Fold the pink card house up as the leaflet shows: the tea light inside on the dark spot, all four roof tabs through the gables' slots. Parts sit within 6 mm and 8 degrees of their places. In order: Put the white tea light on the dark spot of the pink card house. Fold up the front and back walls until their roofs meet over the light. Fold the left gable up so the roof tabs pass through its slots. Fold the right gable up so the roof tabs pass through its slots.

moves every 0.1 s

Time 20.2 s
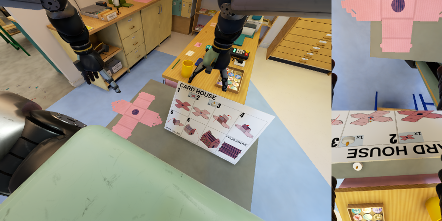C557 R545589346500600501412500547126t500425645i523574647m500574647r477574647e574503275 L432590344501600500588499452126t500576645i523426647m500426647r477426647e386497286

R500499498 L500499498
B503503506
B510509520
B519517538
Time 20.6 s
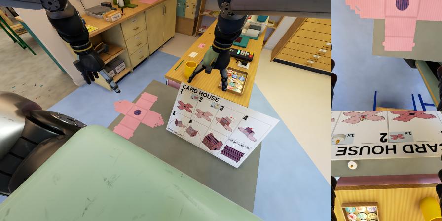C556 R545588346500600501412499547126t500425645i523574647m500574647r477574647e572503277 L432589345501600501588500452126t500576645i523426647m500426647r477426647e385498288

B525524551
L498502504 B528528558
B527527556
B523522548
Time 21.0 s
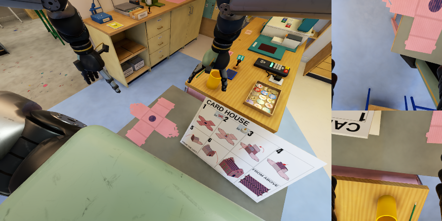C557 R545589345500600500412500547126t500425645i523574647m500574647r477574647e575503270 L432590344501600500588499452126t500576645i523426647m500426647r477426647e388497285

B514514530
B505505512
hold
hold
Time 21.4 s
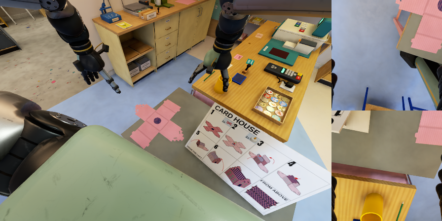C556 R546588345500600501412500547126t500425645i523574647m500574647r477574647e574503275 L433589344501600500588500452126t500576645i523426647m500426647r477426647e386497286

R501501500
hold
hold
hold
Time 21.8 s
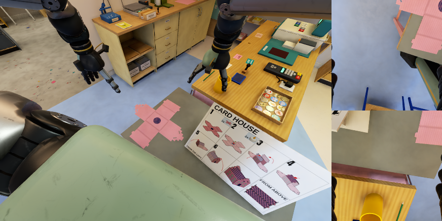C557 R545589346500600500412500547126t500425645i523574647m500574647r477574647e573503274 L432590344501600500588499452126t500576645i523426647m500426647r477426647e387497286

hold
hold
hold
hold
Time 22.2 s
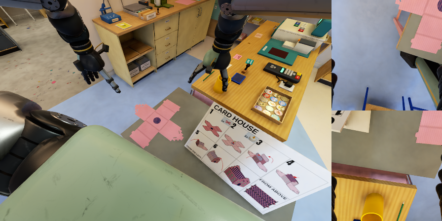C557 R545589346500600501412500547126t500425645i523574647m500574647r477574647e573503275 L432590344501600500588500452126t500576645i523426647m500426647r477426647e386497286

Li500495498r500495498
Li500485492r500485492
Li500483491r500483491
Li500477486r500477486
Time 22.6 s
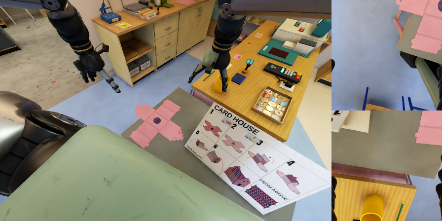C557 R545589346500600500412500547126t500425645i523574647m500574647r477574647e573503275 L432590344501600500588499452126t500576645i523412640m500426647r477412640e386497286

Li500483489r500483489
Li500489491r500489491
hold
hold
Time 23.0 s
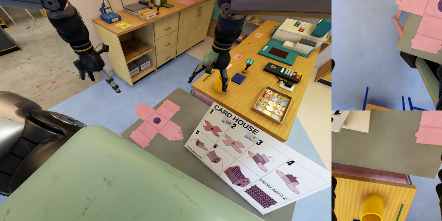C557 R545589346500600500412500547126t500425645i523574647m500574647r477574647e573503275 L432590344501600500588499452126t500576645i523399630m500426647r477399630e386497286

hold
Ri500506498r500506498 Li500499499
Ri500516492r500516492 Li500499500
Ri500517491r500517491
Ri500523485r500523485
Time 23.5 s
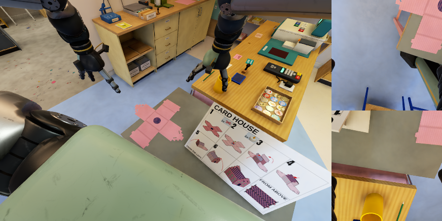C557 R545589346500600500412500547126t500425645i523585641m500574647r477585641e573503275 L432590344501600500588499452126t500576645i523396628m500426647r477398629e386497286

Ri500517488r500517488
hold
hold
hold
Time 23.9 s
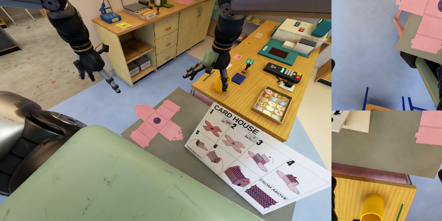C557 R545589346500600500412500547126t500424645i523602630m500574647r477602630e573503275 L432590344501600500588499452126t500576645i523397629m500426647r477398629e386497286

R517507496500499500500t500502500m500498500 L495523494t500498500m500502500
R533515494t500506500m500495500 L490548491t500495500m500506500
R540518493500499501500t500509500m500491500 L489557490t500491500m500509500
R541518493501498501500t500511500m500490500 L488556489t500490500m500510500
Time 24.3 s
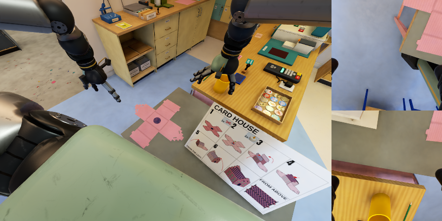C557 R557594344500600500411499546122t500429645i523602630m500569647r477602630e582505273 L429607342501600500588499452121t500571645i523397629m500432647r477398629e382505290

R540517493501498501500t500510500m500489500 L488555489t500490500m500510500
R539517492500498501500t500509500m500489500 L488556488t500491500m500511500
R538517492t500507500m500489500e519507494 L488555489t500493500m500511500
R538518492500499500500t500506499m500489499e519507493 L489555489501501500500t500494500m500511500
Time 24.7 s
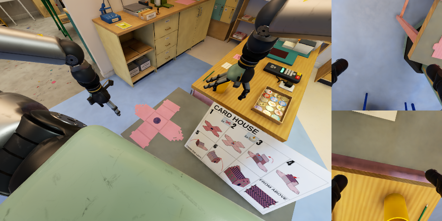C557 R574602342498600501410498544098t500440646i523602630m500555647r477602630e593509270 L423632338501600500588499452098t500560646i523397629m500444647r477398629e378516296

R536518491501498500500t500506499m500489499e519509493 L494550489t500494499m500511500
R536520489501498501500t500507499m500489496e524515492 L500544488500502501500t500493499m500511496
R533521486t500508500m500489492e526519492 L514532487500505501500t500492499m500511492
R530522484500499501500t500508500m500489488 L529518488501507501500t500492499m500505496
